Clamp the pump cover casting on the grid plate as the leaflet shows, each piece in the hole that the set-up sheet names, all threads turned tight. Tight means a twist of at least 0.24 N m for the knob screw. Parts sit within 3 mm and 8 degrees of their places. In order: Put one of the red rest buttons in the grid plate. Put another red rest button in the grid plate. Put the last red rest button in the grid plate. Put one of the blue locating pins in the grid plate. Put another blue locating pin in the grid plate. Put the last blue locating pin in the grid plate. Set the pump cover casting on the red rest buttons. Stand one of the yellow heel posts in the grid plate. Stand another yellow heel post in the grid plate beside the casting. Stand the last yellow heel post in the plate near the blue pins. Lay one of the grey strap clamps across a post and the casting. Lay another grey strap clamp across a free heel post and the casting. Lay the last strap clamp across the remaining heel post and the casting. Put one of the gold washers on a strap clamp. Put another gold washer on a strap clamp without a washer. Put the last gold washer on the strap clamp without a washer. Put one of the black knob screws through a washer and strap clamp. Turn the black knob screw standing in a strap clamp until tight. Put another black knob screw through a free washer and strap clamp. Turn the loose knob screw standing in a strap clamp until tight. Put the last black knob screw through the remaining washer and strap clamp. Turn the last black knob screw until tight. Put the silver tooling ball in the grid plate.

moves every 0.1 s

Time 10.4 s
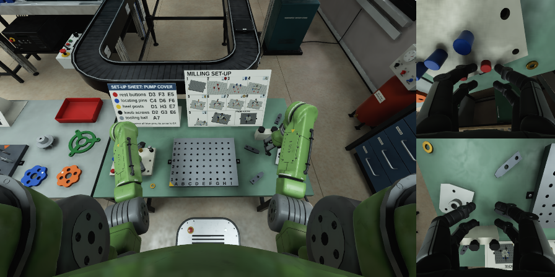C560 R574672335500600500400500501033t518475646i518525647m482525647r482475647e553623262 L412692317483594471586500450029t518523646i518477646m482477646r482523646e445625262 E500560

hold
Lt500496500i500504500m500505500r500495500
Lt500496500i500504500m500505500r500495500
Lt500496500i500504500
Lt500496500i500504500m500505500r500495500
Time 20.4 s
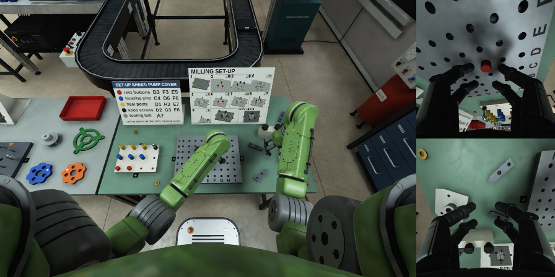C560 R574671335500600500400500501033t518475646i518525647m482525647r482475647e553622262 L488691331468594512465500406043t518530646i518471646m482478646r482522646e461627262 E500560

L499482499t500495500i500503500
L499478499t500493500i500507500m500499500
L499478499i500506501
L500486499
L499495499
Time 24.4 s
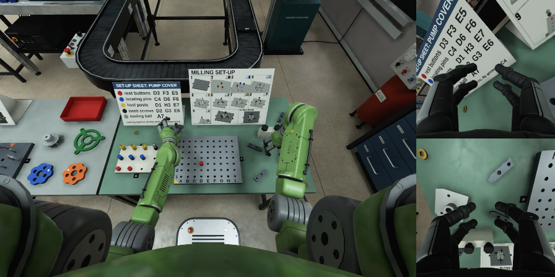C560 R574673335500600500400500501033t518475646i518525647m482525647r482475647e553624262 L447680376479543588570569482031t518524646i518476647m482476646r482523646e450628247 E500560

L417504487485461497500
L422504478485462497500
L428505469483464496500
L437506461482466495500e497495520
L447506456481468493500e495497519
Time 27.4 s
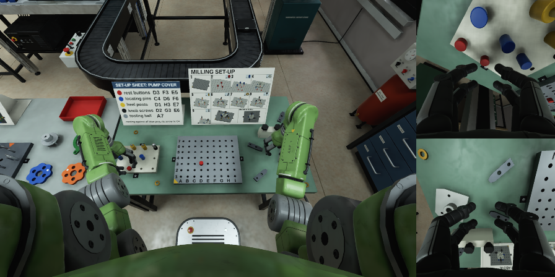C560 R574671335500600500400500501033t518475646i518525647m482525647r482475647e553624262 L407685322522594474577500564030t519523647i518477647m482477647r482523646e433613273 E500560

hold
L501506497
L502512495
L502515495
L501513498500500500500
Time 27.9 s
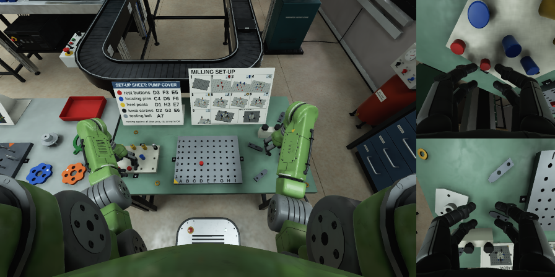C560 R575671335500600500400500501033t518475646i518525647m482525647r482475647e554624262 L408691321522594474577500564030t519523647i518477647m482477647r482523646e434615273 E500560

L501508499
hold
hold
Lt500497500i500502500m500503500r500498500
L501502497t500495500i500505500m500505500r500495500
hold
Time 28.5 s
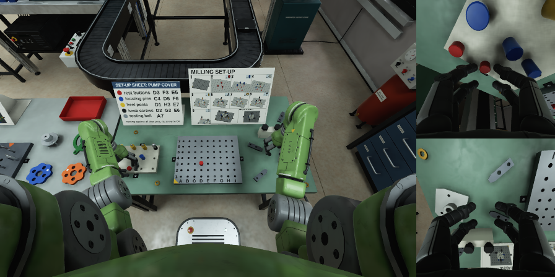C560 R574671335500600500400500501033t518475646i518525647m482525647r482475647e553624262 L408692321522594474577500564025t518520647i518479646m482480647r482521646e433616273 E500560

Lt500495500m500505500r500495500
Lt500495500i500504500m500505500r500495500
Lt500495500i500504500m500505500r500495500
Lt500495500i500504500m500505500r500495500
Lt500499500i500499500m500505500r500495500
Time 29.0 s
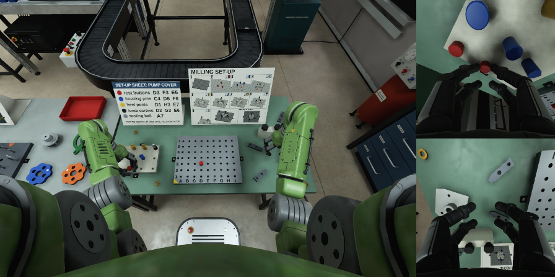C560 R574671335500600500400500501033t518475646i518525647m482525647r482475647e553624262 L408691321522594474577500564017t518515647i518482647m482486647r482514647e433616273 E500560

Li500499500m500505500r500495500
Lm500505500r500495500
Lm500505500r500495500
Lm500505500r500495500
Lt500499500i500501500m500501500r500499500
Lt500494498i500508498m500507497r500493497
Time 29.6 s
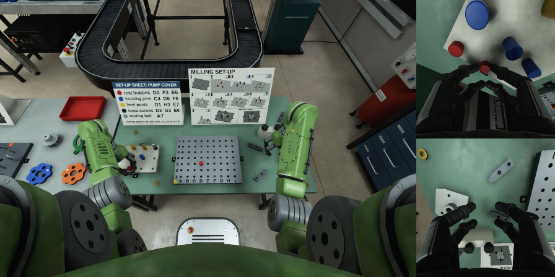C560 R574671335500600500400500501033t518475646i518525647m482525647r482475647e553624262 L408692321522594474577500564018t518515647i518482646m482493647r482507647e433616273 E500560

Lt500489495i500515494m500514492r500486492
Lt500485494i500520492m500518490r500482490
Lt500487494
Lt500487495m500517491
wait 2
L501500498
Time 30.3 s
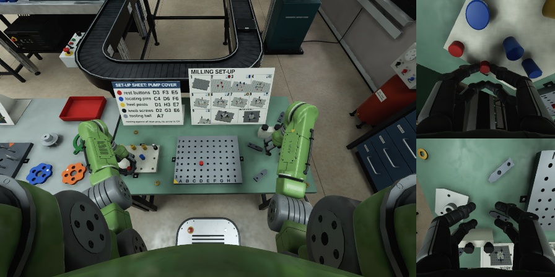C560 R574671335500600500400500501033t518475646i518525647m482525647r482475647e553624262 L408692321522594474577500564014t518513646i518483646m482495645r482505645e434616273 E500560

L501497498
L501487498
L503474499t500491497i500513496m500511495r500489495
L515464500t500495498i500507498m500506497r500494497
L530461501t500493497i500510497m500508496r500492496
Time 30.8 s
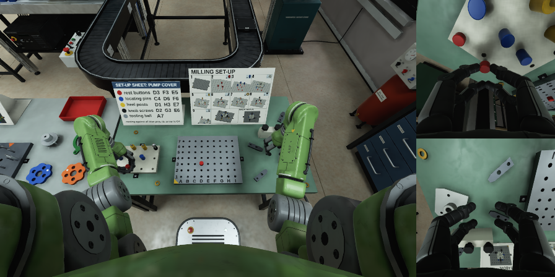C560 R575671335500600500400500501033t518475646i518525647m482525647r482475647e554624262 L411682320522594474577500564015t518514646i518483646m482494646r482506645e436612270 E500560

L547473502t500491497i500512496m500511495r500490495
L558489503t500490496i500514495m500513494r500487494
L563498503t500489495i500516494m500515493r500486493
L563500504t500488495i500518493m500516492r500484492
L564501503t500487494i500519492m500517491r500483491
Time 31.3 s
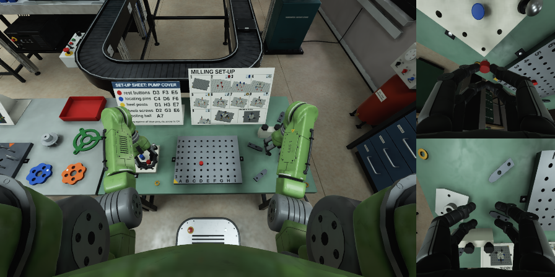C560 R574671335500600500400500501033t518475646i518525647m482525647r482475647e553624262 L439675322521594474577501564014t518513646i518483646m482495645r482506645e445612264 E500560

L564501503
L563501503
L563501503
L564501503
L564500503
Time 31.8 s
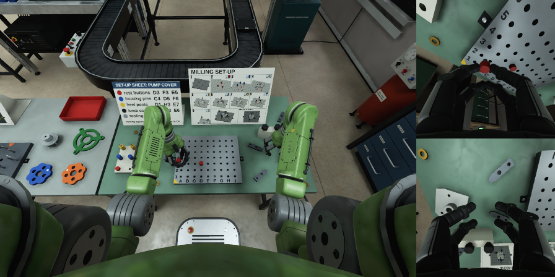C560 R574671335500600500400500501033t518475646i518525647m482525647r482475647e553624262 L473676324521594473577501564014t518513646i518483646m482495645r482505645e452617264 E500560

L563500503
L563500504
L561504504
L557509503
L538516501
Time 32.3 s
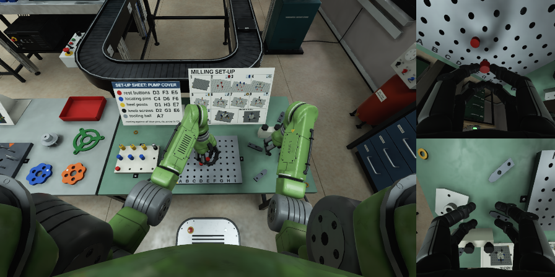C560 R574671335500600500400500501033t518475646i518525647m482525647r482475647e553624262 L505679326521594473577501563014t518513646i518483646m482495645r482505645e461621272 E500560

L519522500
L506520499
L501514498
L499507499
Lt501492497i499513495m500511495r500489495
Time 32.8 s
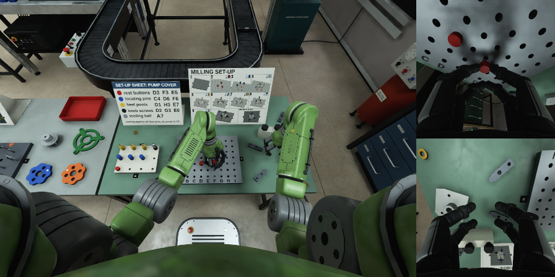C560 R574671335500600500400500501033t518475646i518525647m482525647r482475647e553624262 L510687326521594473577500564014t518513646i518483646m482495645r482505645e463624273 E500560

Lt501495498i499508497m500506497r500494497
hold
hold
hold
hold
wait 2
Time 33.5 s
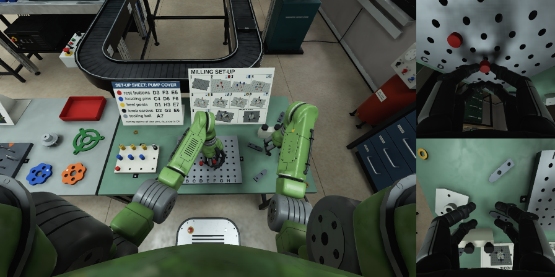C560 R574671335500600500400500501033t518475646i518525647m482525647r482475647e553624262 L510687326522594474577500564015t519514646i518483646m482494645r482506645e462624273 E500560

L501500500
L501502500
L500503499
L499503499
L499503499
